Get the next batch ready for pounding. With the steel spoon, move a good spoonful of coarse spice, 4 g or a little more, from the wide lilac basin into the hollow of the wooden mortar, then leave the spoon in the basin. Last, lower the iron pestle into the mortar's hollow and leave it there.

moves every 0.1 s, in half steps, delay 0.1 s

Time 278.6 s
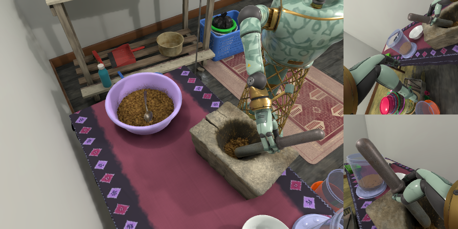C552 R572645332552573456447487416017t513524604i517552604m503553605e560593422 L642622365500600500524500597081t513510603i518411604m503411605e702580408

R508494509
hold
hold
R505500512503498500500i500487495
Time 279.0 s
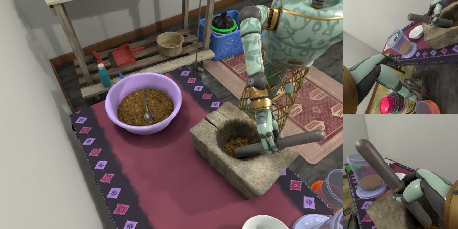C552 R573645331553572456447487416016t513524604i517552604m503553605e560593422 L642622365500600500524500597081t513510603i518411604m503411605e702580408

R501506514504496498500
R494512516505496497500
R487512518507496498500
R486512517507496498500e465558504
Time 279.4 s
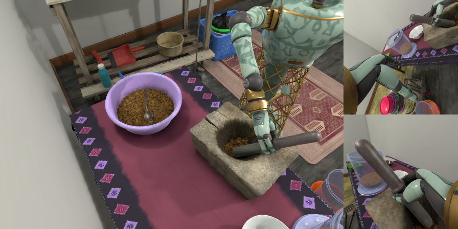C552 R571648333555573460449492414016t513524604i517552604m503553605e554599423 L642622365500600500524500597081t513510603i518411604m503411605e702580408

R489508517505498497500e473550504
R493508515505498497500e487536500
R497504513
R498504514503500500500t505526490m501488494
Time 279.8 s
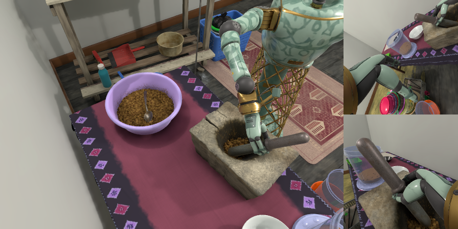C552 R568652334558573464450497413016t513525604i517552604m503553605e548607425 L642622365500600500524500597081t513510603i518411604m503411605e702580408

R497504513504500498500
R497504510
R497504510503500500500 L500500503
R497504510t502525489
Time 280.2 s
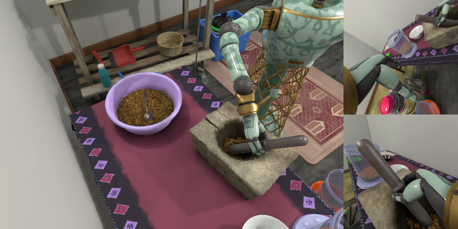C552 R567653335559573466451499413015t515525604i517553604m504553605e547609426 L643622365500600500524500597081t513510603i518411604m503411605e702580408

hold
R497504510
hold
hold
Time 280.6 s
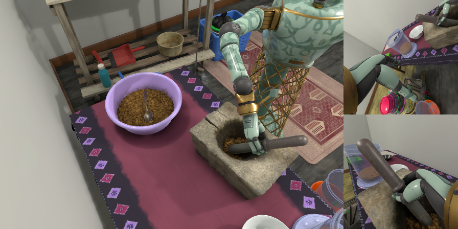C552 R567653335559573466451499413014t515526603i517553604m505553605e547610426 L643622365500600500524500597081t513510603i518411604m503411605e701580408

hold
R499494507500500500500t502523490
hold
hold
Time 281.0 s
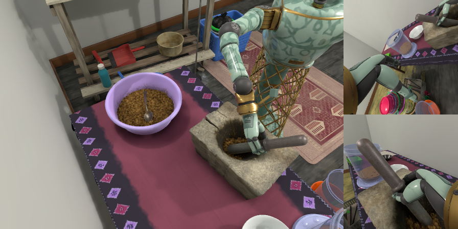C552 R567653336559573466451499413014t515526603i517553604m504553605e546610426 L643622365500600500524500597081t513510603i518411604m503411605e701580408

hold
hold
R501492508
hold
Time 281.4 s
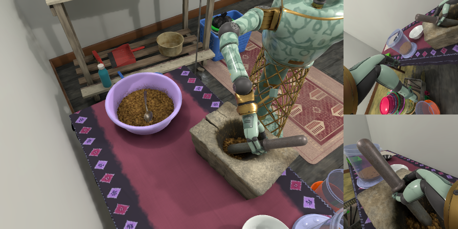C552 R567653336559573466451499413014t515526603i517553604m504553605e546610426 L643622365500600500524500597081t513510603i518411604m503411605e702580408

hold
hold
Rt501523491m500488494
hold
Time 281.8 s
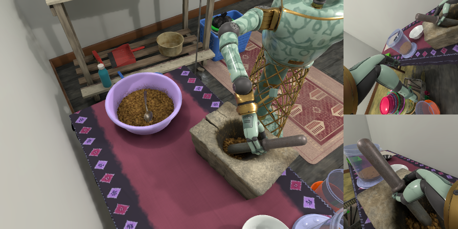C552 R567653335559573466451500413014t515526603i517553604m504553605e546609426 L643622365500600500524500597081t513510603i518411604m503411605e702580408

hold
hold
R504498508t501521492i500488496m500489495
Rt500510497i500494499m500495498
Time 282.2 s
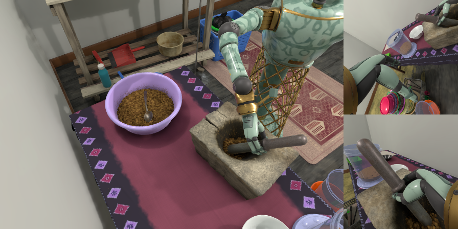C552 R567653335559573466451500413015t514526603i517553604m504553605e546609426 L643622365500600500524500597081t513510603i518411604m503411605e702580408

R502498507500500500500t500499500i500501500m500501500
Rt500499500i500501500m500502500
Rt500498500i500503500m500503500
Rt500499499i500503499m500503499
